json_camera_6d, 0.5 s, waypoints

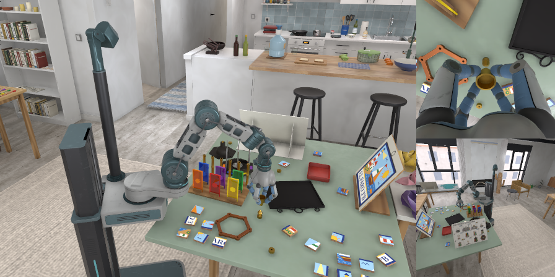R 241 270 1428, 1 89 45, 84 24 -48, 34, tips 0 -26 156, 27 0 156, 0 27 157, -26 0 156. Base. Camera 1801, 0 -89 -45
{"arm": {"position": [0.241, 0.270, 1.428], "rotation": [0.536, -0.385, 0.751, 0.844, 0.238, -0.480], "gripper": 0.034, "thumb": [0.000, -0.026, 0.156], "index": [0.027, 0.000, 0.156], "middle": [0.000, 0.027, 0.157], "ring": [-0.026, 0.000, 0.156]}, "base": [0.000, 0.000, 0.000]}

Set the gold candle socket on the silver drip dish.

{"arm": {"position": [0.211, 0.130, 1.556], "rotation": [0.448, -0.407, 0.796, 0.894, 0.197, -0.403], "gripper": 0.019, "thumb": [0.000, -0.017, 0.152], "index": [0.011, 0.000, 0.149], "middle": [0.000, 0.011, 0.150], "ring": [-0.011, 0.000, 0.150]}, "base": [0.000, 0.000, 0.000]}
